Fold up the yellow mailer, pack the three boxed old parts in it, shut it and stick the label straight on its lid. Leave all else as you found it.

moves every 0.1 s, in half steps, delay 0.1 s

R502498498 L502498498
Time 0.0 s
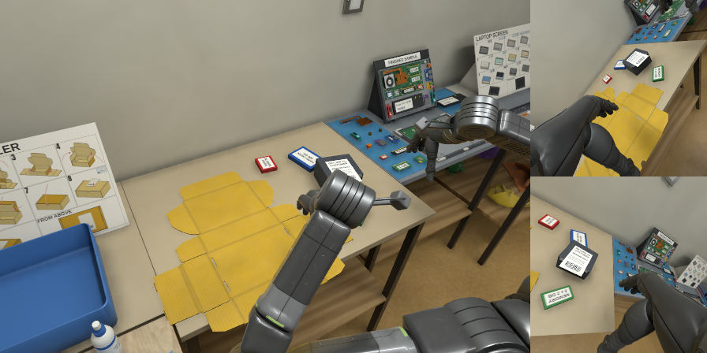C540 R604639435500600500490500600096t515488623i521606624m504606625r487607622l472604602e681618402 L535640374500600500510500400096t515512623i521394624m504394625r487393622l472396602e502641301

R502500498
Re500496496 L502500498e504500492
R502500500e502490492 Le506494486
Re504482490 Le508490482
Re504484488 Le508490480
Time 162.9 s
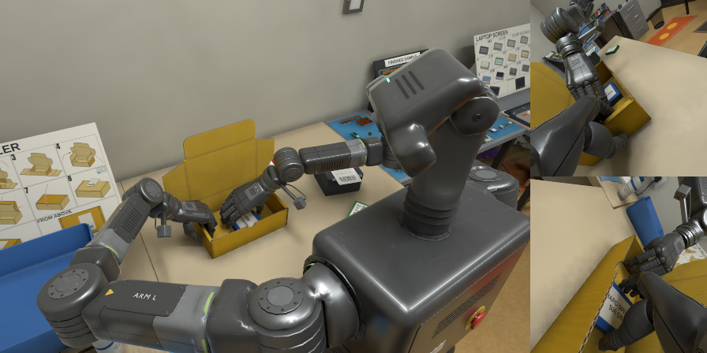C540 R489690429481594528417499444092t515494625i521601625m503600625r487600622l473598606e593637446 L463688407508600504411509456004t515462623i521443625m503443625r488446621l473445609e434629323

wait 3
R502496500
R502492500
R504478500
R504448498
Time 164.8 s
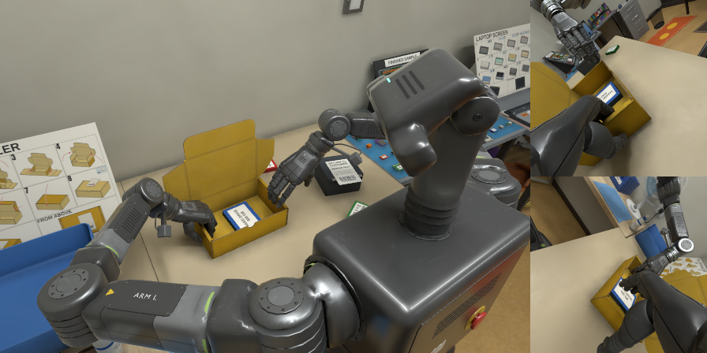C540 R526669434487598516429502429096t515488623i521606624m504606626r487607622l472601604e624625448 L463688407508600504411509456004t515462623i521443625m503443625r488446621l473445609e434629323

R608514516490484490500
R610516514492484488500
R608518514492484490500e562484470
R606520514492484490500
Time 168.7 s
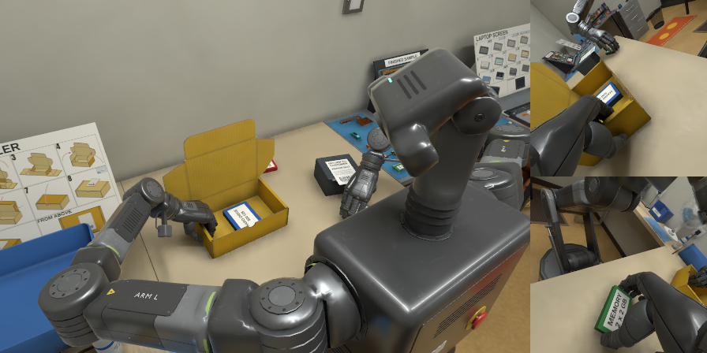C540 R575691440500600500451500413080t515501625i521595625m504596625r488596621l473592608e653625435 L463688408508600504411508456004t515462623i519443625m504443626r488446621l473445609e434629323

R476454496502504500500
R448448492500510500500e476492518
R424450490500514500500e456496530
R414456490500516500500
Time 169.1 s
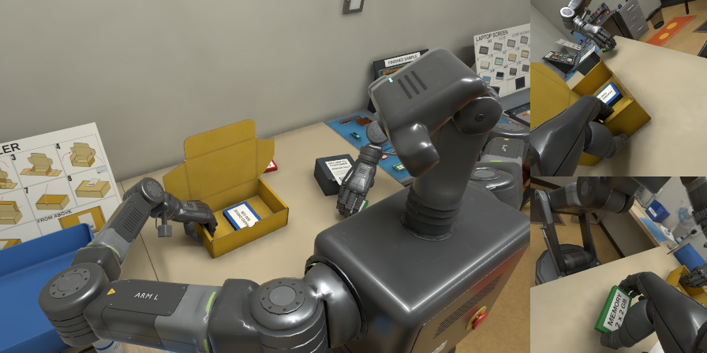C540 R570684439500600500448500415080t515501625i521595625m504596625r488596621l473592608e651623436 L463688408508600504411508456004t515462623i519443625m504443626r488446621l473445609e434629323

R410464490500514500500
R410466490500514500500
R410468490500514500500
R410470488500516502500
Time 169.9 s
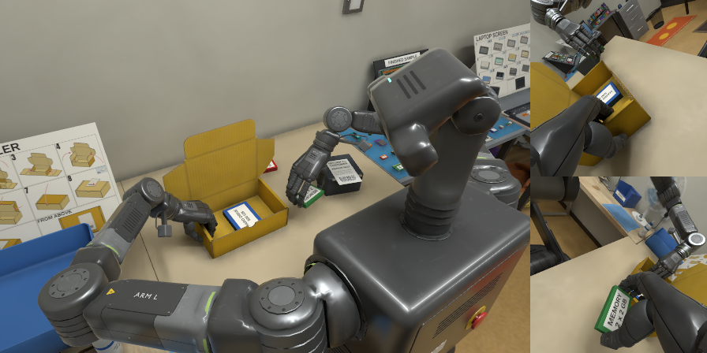C540 R531670435501600500430501428080t515501625i521595625m504596625r488596621l472592608e619624449 L463688408508600504411508456004t515462623i519443625m504443626r488445621l473445609e434629323

R406480488500516502500e418494510
R408484488500514500500e416494508
R408486488500514500500e416494504
R406490486502514502500e416496498
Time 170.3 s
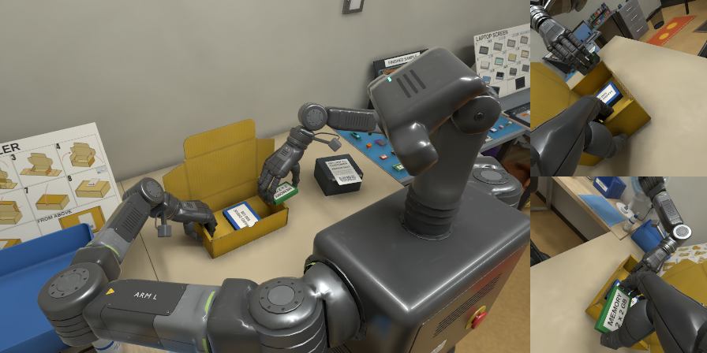C540 R511667433501600499423500436080t515501625i521595625m504596625r488596621l472592608e602623451 L463688408508600504411509456004t515462623i519443625m504443626r488445621l473445609e434629323

R406498484502514502500e416496492
R410510482500514502500
R430530486500512502500
R466554492
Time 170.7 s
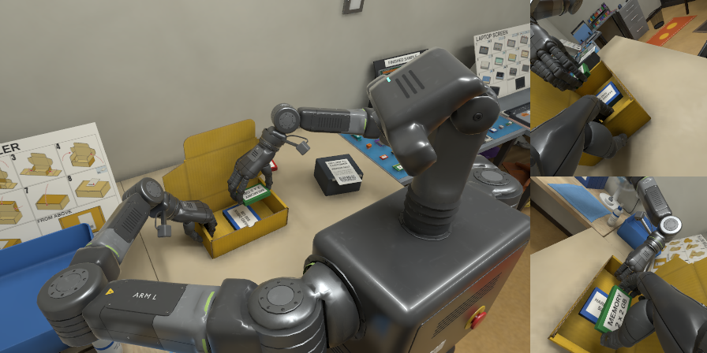C540 R492668429500600499417500444080t515501625i521595625m504596625r488596621l472592608e586624448 L463688408508600504411509456004t515462623i519443625m504443626r488445621l473445609e434629323

R496568498
R506568500
R504556500
R502542500e498516496
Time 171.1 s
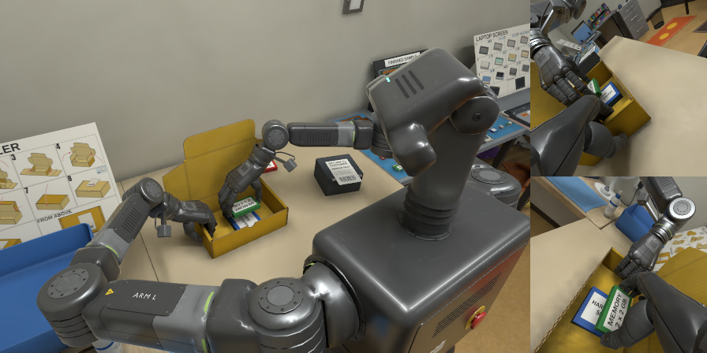C540 R489680429500600500416500445080t515501625i521595625m504596625r488596621l472592608e585630447 L463688408508600504411509456004t515462623i519443625m504443626r488445621l473445609e434629323

R502524500
hold
hold
hold
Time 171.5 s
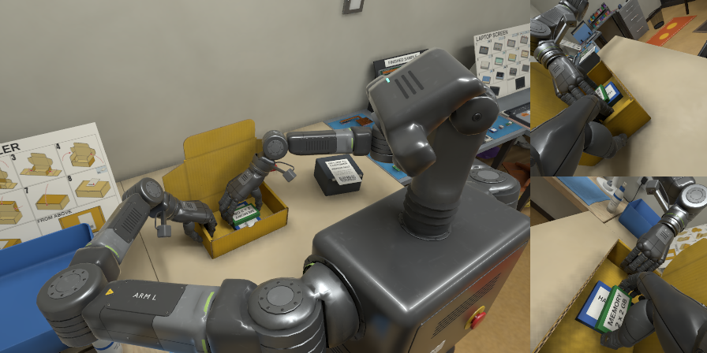C540 R489686429500600500416500445080t515501625i521595625m504596625r488596621l472592608e585632447 L463688407508600504411509456004t515462623i519443625m504443626r488445621l473445609e434629323

Lt501481492i501516493m500503498
hold
hold
hold
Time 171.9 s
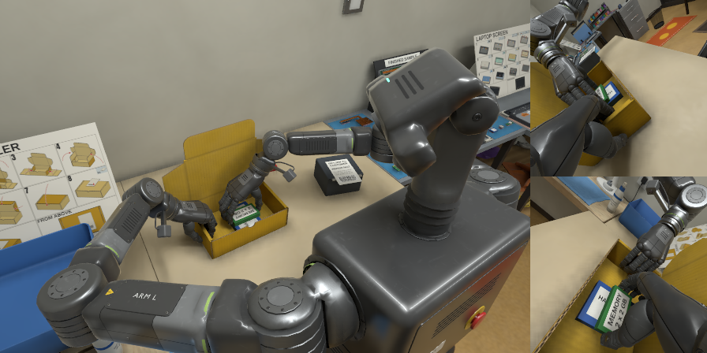C540 R489686429500600500416500445080t515501625i521595625m504596625r488596621l472592608e585632447 L463688407508600504411509456004t516462623i521442625m504443626r488445621l473445609e434629323

Li498515494m500503499
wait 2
Rt500507500i500496501m500499500r500498500l500501500
Rt499500500i500499500m500499500r500500501l500501500
Rt500499500i500501500m500501500r500501500
Rt500499500i500502500m500502500r500502500l500501499
Rt500499500i500503500m500503500r500503500l500503499
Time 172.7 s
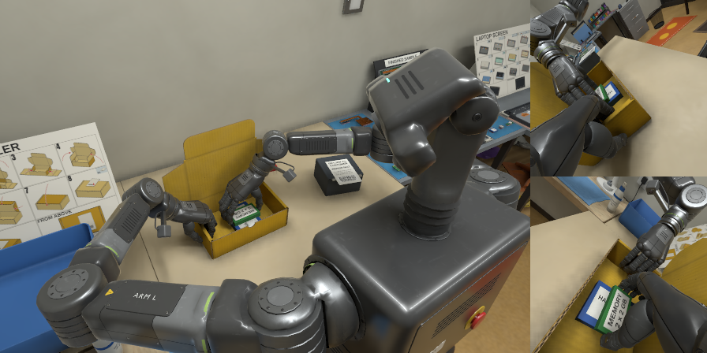C540 R489686429500600500416500445083t515499625i521596625m504596625r488597622l472592608e585632447 L463688407508600504411509456004t516462623i521442625m504443626r488445621l473445609e434629323

Rt500498500i500503500m500503500r500503500
Rt500494500i500503500m500505500r500506500l500508497
Rt500494500i500503500r500504500l500508496
Rt500495500i500503500l500507496
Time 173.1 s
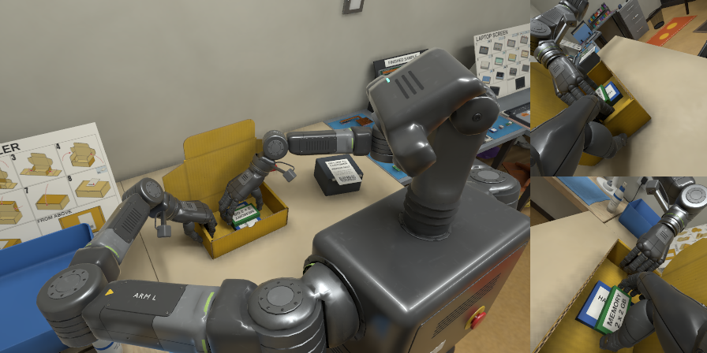C540 R489686429500600500416500445092t515494625i521601625m504601625r487602622l473596606e585632447 L463688407508600504411509456004t516462623i521442625m504443626r488445621l473445609e434629323

hold
Rl499504498
hold
hold
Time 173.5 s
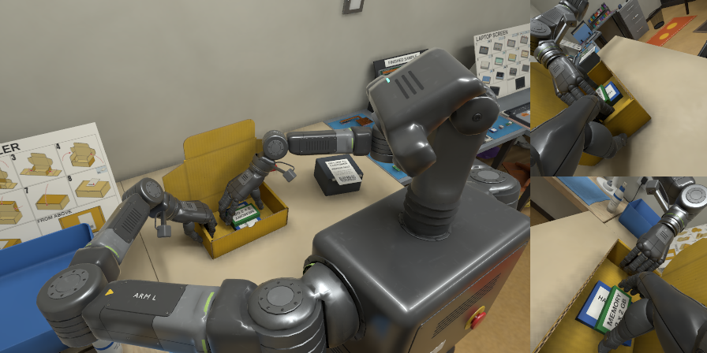C540 R489686429500600500416500445096t515491624i521603625m504603625r487603622l473600605e585632447 L463688407508600504411509456004t516462623i521442625m504443626r488445621l473445609e434629323

hold
R504494500
R504488500
R502468500
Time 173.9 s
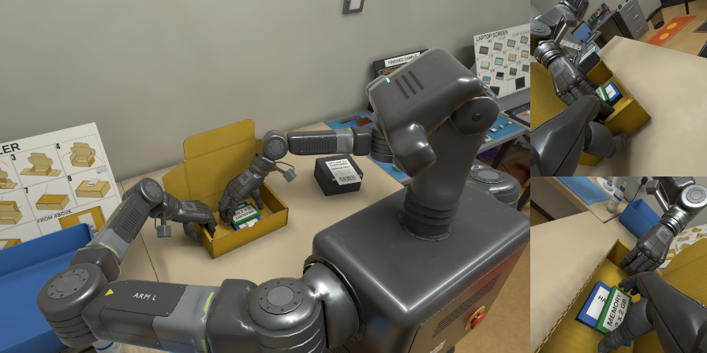C540 R490686429500600500416500445096t515492624i521603625m504603625r487603622l472601604e585632447 L463688407508600504411509456004t516462623i521442625m504443626r488445621l473445609e434629323

R502440500t500499500
R510420502t500506500i500494500m500495500r500495500l500496502
R524416506502502500500
R542418514i500495500m500495500r500495500
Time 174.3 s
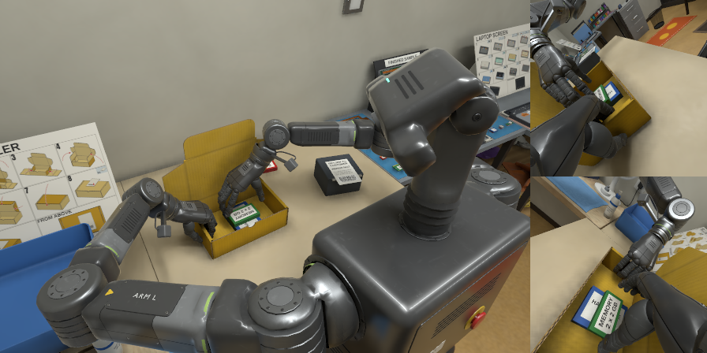C540 R491673429500600500416500445091t515494624i521599626m504601625r488601622l472599605e588625449 L463688407508600504411509456004t516462623i521442625m504443626r488445621l473445609e434629323

R560420524502504502500t500502500m500499500r500497500e558456516
R570422532504506502500t499500500m500498500
R572424538r500499500
R564424546502504502500
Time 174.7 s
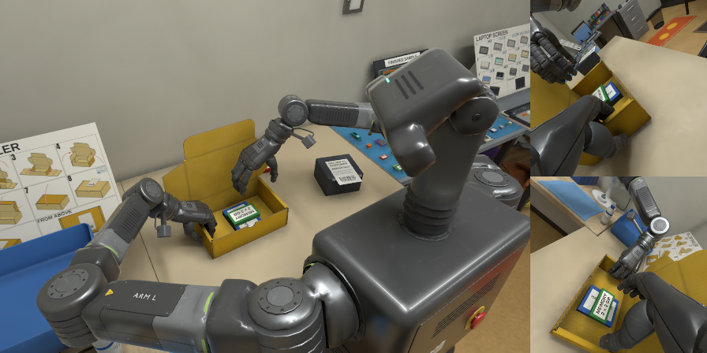C540 R501659434499600502415500448085t515498624i521597625m504598625r488597622l473596607e597619451 L463688407508600504411509456004t516462623i521442625m504443626r488445621l473445609e434629323

R558424554504504502500
R550426562504504500500t501500500
R542430572504504500500
R530436582504506502500
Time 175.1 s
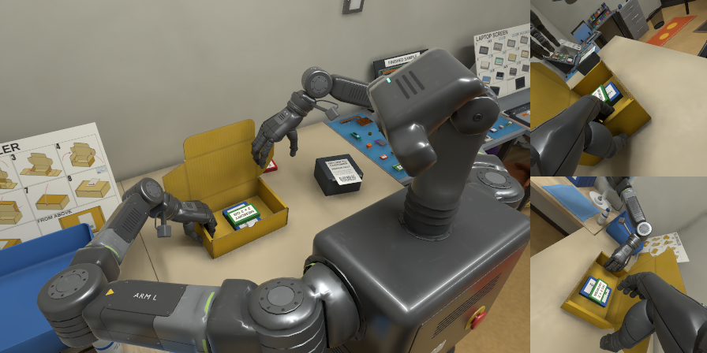C540 R513642447497600505413500450085t515497624i521597625m504597625r488597622l473596607e609611452 L463688407508600504411509456004t516462623i521442625m504443626r488445621l473445609e434629323

R518444590504506502500e494470500
R504462596504504502500e472474502
R490482600504504502500e454484502 Lt501482493i499516493
R480508598504506502500e442496502
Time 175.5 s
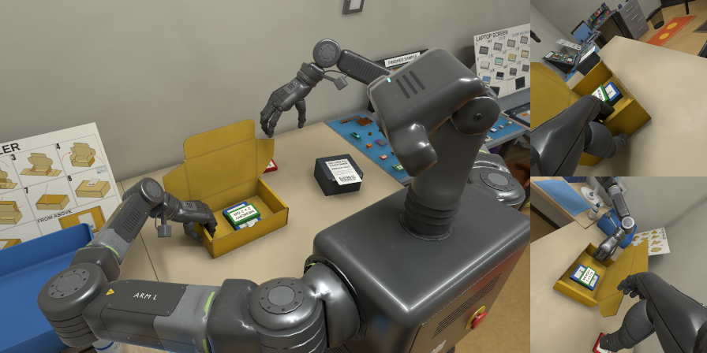C540 R516633464496600508412500453085t515497624i521597625m504597625r488597622l473596607e608607452 L463688407508600504411509456004t516462623i521442625m504443626r488445621l473445609e434629323

R472530592e438506496
R470556582506504502500e438516496
R468574568506506502500
R472586554506506502500
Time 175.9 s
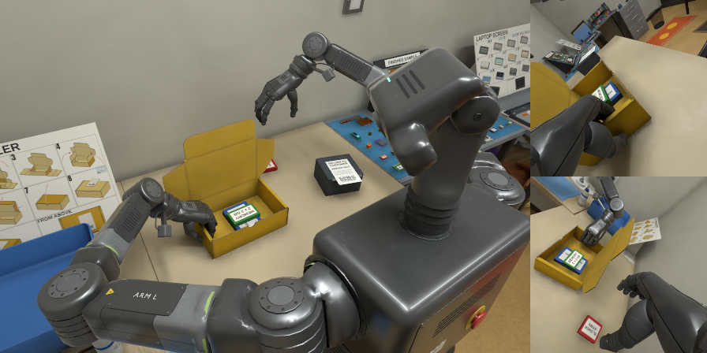C540 R510640485495599510410500456085t515497624i521597625m504597625r488597622l473596607e593609451 L463688408508600504411509456004t516462623i522442625m504443625r488445621l473445609e434629323

R476596542506504502500
R482602530506504502500
R488604520506506502500
R492606512506506502500
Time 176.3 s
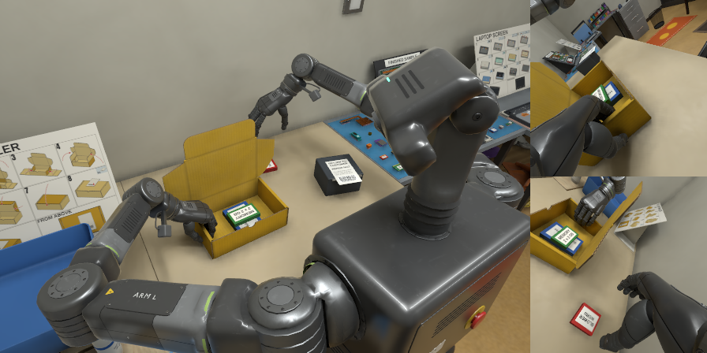C540 R506658493494599512409500459085t515497624i521597625m504597625r488597622l473596607e587616450 L463688408508600504411509456004t516462623i522442625m504443625r488445621l473445609e434629323

R496608508506506502500e490548492
R498584502
R500542500
hold
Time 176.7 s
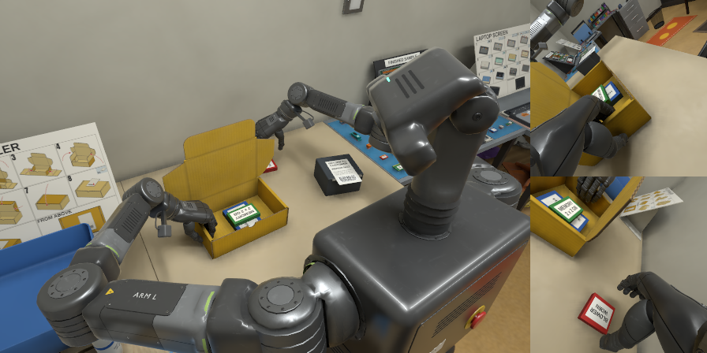C540 R504680495494599516407500463085t515497624i521597625m504597625r488597622l473596607e584626448 L463688408508600504411509456004t516462623i522442625m504443625r488445621l473445609e434629322

hold
hold
R502520498t500503500i500497500m500497500r500497500l500499500
R502544496t500505501i500498500m500499500
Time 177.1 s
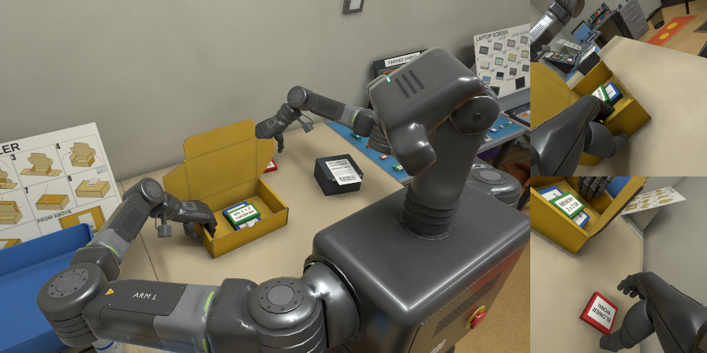C540 R504680495494599516407500463084t515498624i521597625m504596625r488597622l473596607e584626448 L463688408508600504411509456004t516462623i522442625m504443625r488445621l473445609e434629323

R502556496t500510501i500496501m500498500
R502546498t500502500i500499500
R502526498t500505500i500497500m500498500l499503499
Rt500495499i500500499m500499500
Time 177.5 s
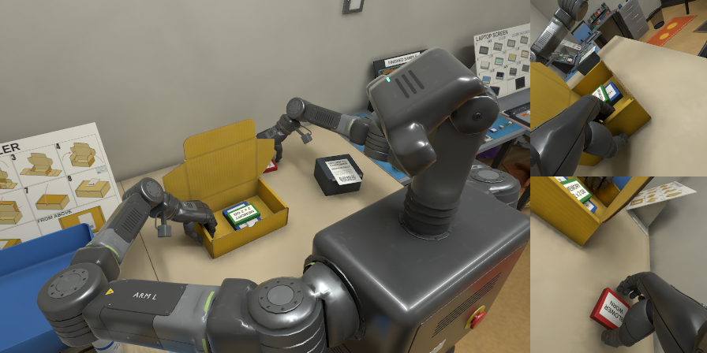C540 R504691495494599516407500463075t515504625i521593626m504594625r488594622l473592608e582632446 L463688408508600504411509456004t516462623i522442625m504443625r488445621l473445609e434629323

hold
Rt500501500i500498500m500497500r500497500l500497501
Rt500509500i500492500m500492500r500492500l500490502
Rt500512500i500487500m500488500r500488500l500489502
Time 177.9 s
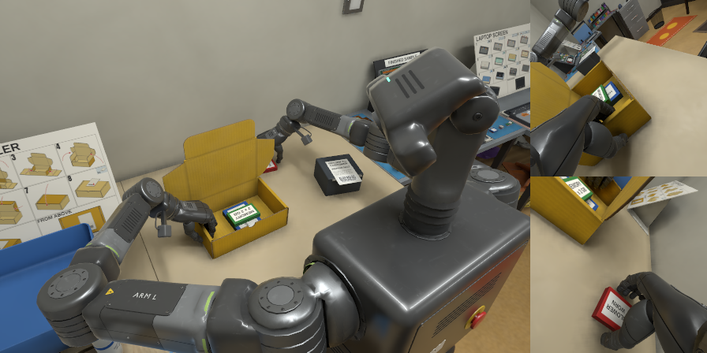C540 R504691495494599516407500463075t515503624i521592625m504592625r488593622l473592608e582632446 L463688408508600504411509456004t516462623i522442625m504443625r488445621l473445609e434629323

Rt500511500i500488500m500488500r500488500l500489500
Rt500510500i500489500m500488500r500488500l500496500
Rt500502500i500499500m500501500r500496500l500498500
R502498498t500509500i500498500r500499500
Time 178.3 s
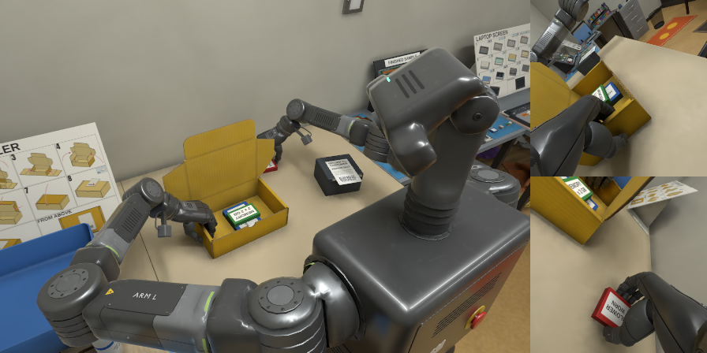C540 R504691495494599516407500463055t516510625i521580625m504580626r488579622l473581609e582632446 L463688408508600504411509456004t516462623i522442625m504443625r488445621l473445609e434629323

Rt500516498i500496499m500502499r500499500
Rt500515498m500499499r500499500
Rt500515498i500491499m500495499l500497500
Ri499489499
